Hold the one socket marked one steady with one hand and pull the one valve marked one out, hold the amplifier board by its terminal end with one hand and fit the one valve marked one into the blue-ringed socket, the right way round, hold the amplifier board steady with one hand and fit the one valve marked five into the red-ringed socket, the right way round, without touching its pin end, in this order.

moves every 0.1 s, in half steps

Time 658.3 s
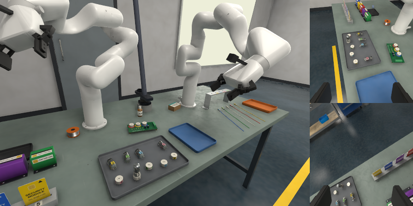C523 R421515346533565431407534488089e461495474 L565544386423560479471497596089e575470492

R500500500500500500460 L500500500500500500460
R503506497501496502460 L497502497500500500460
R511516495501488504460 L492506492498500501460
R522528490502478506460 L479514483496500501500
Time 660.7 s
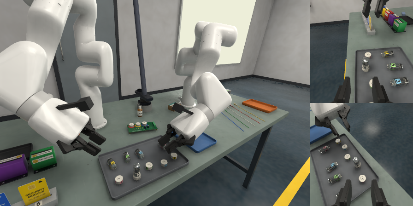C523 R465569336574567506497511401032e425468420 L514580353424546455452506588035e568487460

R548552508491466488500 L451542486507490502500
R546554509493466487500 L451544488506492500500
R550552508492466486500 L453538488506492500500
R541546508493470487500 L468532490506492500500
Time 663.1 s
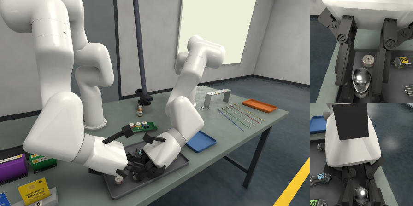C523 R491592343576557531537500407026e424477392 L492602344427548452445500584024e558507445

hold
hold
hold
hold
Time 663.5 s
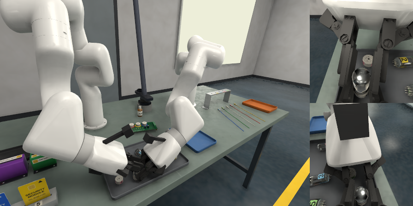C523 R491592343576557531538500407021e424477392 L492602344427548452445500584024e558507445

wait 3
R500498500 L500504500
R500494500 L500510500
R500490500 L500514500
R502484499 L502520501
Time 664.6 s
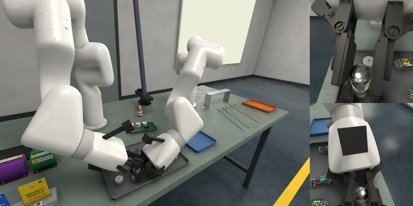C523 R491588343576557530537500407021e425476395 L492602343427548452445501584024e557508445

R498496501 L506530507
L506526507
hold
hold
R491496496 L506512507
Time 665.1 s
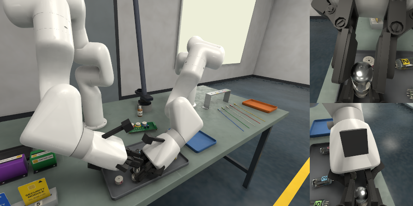C523 R491587343576557531537500407021e425476395 L492602343427548452445501584024e557508445

R482490494 L506502507502500499511
R474480495500498500500 L505500505
R474474511500494500500 L505498503
R484466540500490500500 L509484504
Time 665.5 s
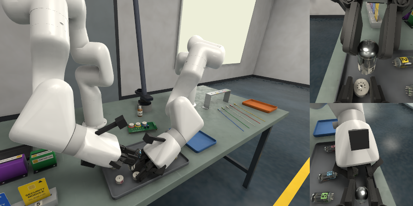C523 R486583343576557532539500408021e424474398 L492602344427548452445500584030e558507445

R499464573500484500500 L515470510500500500525
R507462589500480500500 L520460528
R506462592500480500500 L518462551501504498500
R506466592502480499500 L512474577501510498500
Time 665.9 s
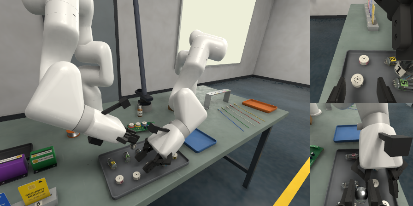C523 R487575360571558541550499414021e426469413 L496595350427549453446500584054e561498451

R506470592502482499500 L508488599503514495500
R506476592502480499500 L505500612505514495500
R506484592500480500500 L505496611503514497500
R506494594500480500500 L511500613503514497500
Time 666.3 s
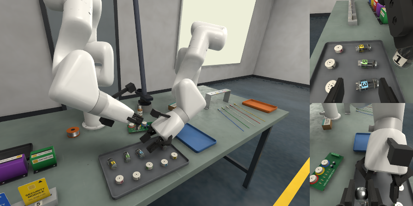C523 R488570380564557550562499421021e429467430 L498593373424552461454500589055e563486461

R506502594502480499500 L515498610501512498500
R506510592502480499500 L519498609501510496500
R506520592500482500500 L522500612503510497500
R506528592500482500500e503508543 L522500608503510497500
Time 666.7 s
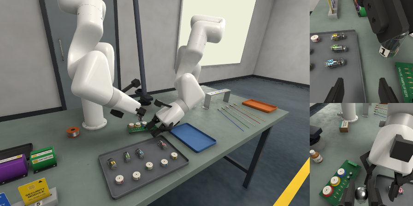C523 R489572401556557560573500431021e429469442 L502593397423555467461501592055e564476475

R506532592500482500500 L526500607501510498500
R506534592500482500500 L523498610502510499500
R505532588500482500500 L524500605501510498500
R502526570500486500500 L519500586501508498500
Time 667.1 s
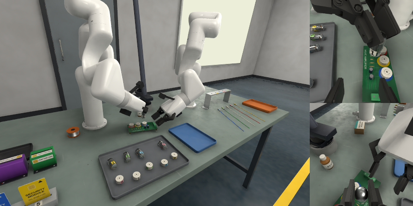C523 R491579421547557567582500443021e428470448 L508592420423557472467501594055e564470490

R502518547500490500500 L512500561502506499500
R502508524 L506500531
hold
R500500500
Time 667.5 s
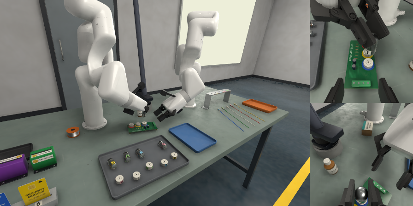C523 R491582427544557569584500446021e427470450 L510593429422557474469500595055e563469497

hold
hold
hold
R500508500 L491510498
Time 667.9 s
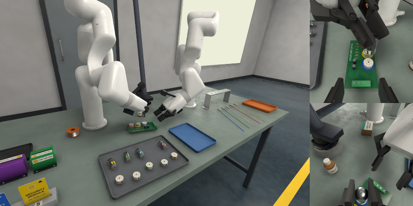C523 R491582427544557569584500446021e427470450 L510593428422557475469500595055e564469496

R502516499502498499500 L482524496
R502522499 L480532495
R502522499 L483530492
R500518500 L488524495
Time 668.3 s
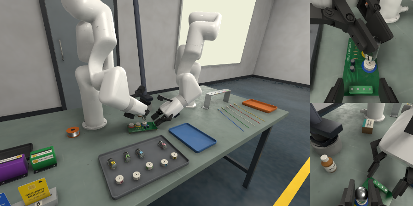C523 R491586427544556570585501447021e430468441 L506599427422557475469500595055e564471487

R500510500 L493514498
hold
hold
L500500500
L500500500500500500460
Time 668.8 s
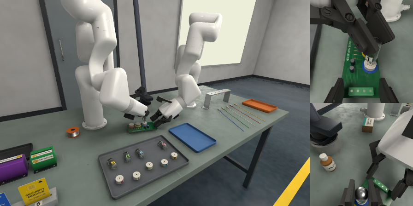C523 R491587427544557570585500447021e430468440 L505600427422557475469500595055e564472484

L500500500500500500460
L500500500500500500460
L500500500500500500460
L500500500500500500460
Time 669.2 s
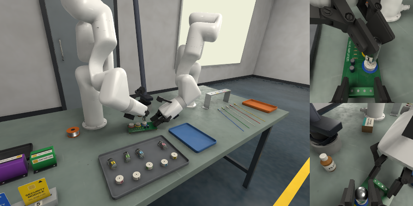C523 R491587427544557570585500447021e430468440 L505600427422557475469500595040e564472484

L500500500500500500490
L500500500500500500490
L500500500500500500490
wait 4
R500504500
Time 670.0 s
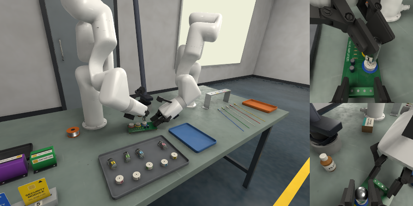C523 R491587427544557570585500447021e430468440 L505600427422557475469500595039e564472484

R502512501502498499500
R502518501
R502520499
R500522500
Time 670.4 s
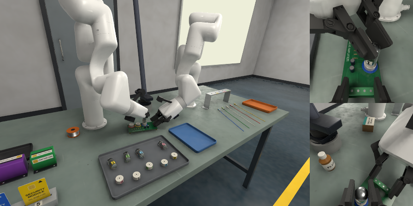C523 R492590427543555571585501448021e431468432 L505600427422557475469500595039e564472484

R498522501
hold
R499516502496500501500
R498516501
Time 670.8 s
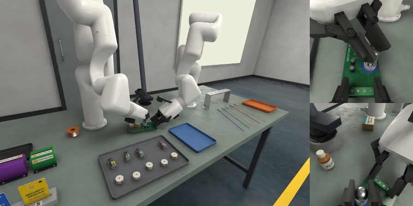C523 R492591427543555572585501448021e432468429 L505600427422557475469500595039e564472484

R498518501
R498516501
R500512500
hold
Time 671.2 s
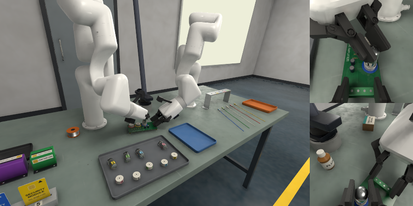C523 R492592427543555572586501448021e432468429 L505600427422557475469500595039e564472484

hold
R500506500
R498500501
R500498500
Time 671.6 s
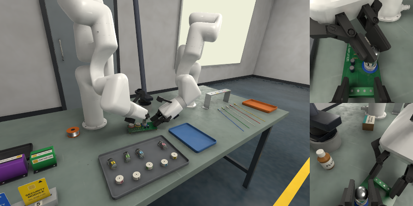C523 R492592427543556571585500448021e432468430 L505600427422557475469500595039e564472484

R500496500
hold
hold
R500498500
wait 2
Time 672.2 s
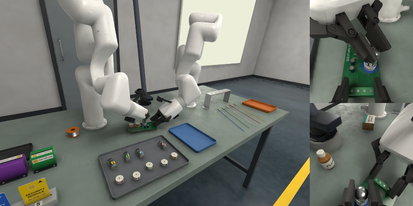C523 R492591428543556571585501448021e432468432 L505600427422557475469500595039e564472484

R500500500
R500502500500500500511
hold
hold
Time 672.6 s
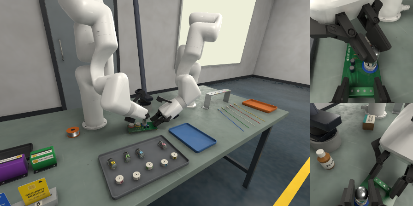C523 R492591428543556571585500448024e432468431 L505600427422557475469500595039e564472484

hold
hold
hold
R499498498
R496486493
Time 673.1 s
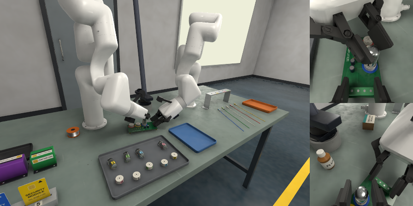C523 R492591427543556571585501448032e432468431 L505600427422557475469500595039e564472484

R494472485500500500468
R489464476496496499500
R487464468487492499500
R489480459480486501500
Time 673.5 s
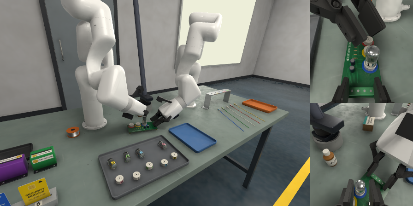C523 R489584423541559569587498450021e429469443 L505600427422557475469500595039e564472484

R490498455474480503500
R492506453471478501500
R492508455469478502500
R492508455468478502500
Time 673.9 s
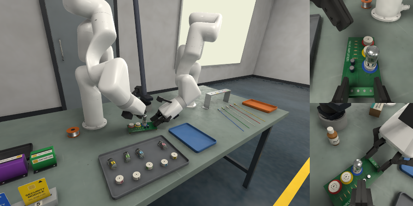C523 R487585413531573561593490465000e429469445 L505600427422557475469500595039e564472484

R493508452468478502500
R492508453469480502500
R492508453469480500500
R492508455467480500500e504506524
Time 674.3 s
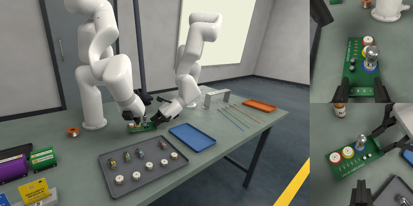C523 R486586404522585548597485481000e429470448 L505600427422557475469500595039e564472484

R492508455468480502500e504508524
R492506453468480502500e503506518
R493506452468480502500e500506516
R493506452468478502500e502506516
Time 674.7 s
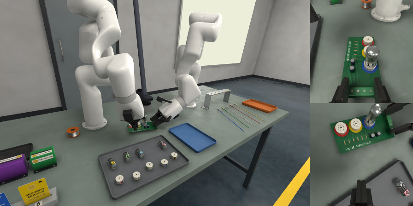C523 R484588393516594529599484500000e430471452 L505600427422557475469500595039e564472484

R492508453468478502500
R492506453469480502500
R492506453467480500500e487498499
R492506453467480500500e480494489
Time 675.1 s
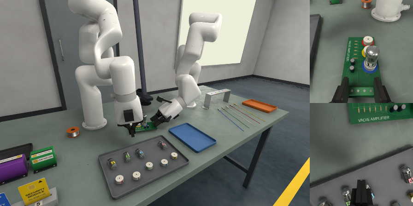C523 R482589382511599509597488519000e429471452 L505600427422557475469500595039e564472484

R490508455469480502500e482494480
R492508455468480502500e488492476
R492508455469480502500e492494477
R495506464475484500500e499494480
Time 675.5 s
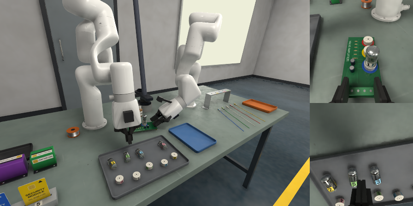C523 R481591372510599487593495536000e426470447 L505600427422557475469500595039e564472484

R495504474482490501500e500496485
R497502488490494501500e500498494
R499502496496498499500
hold
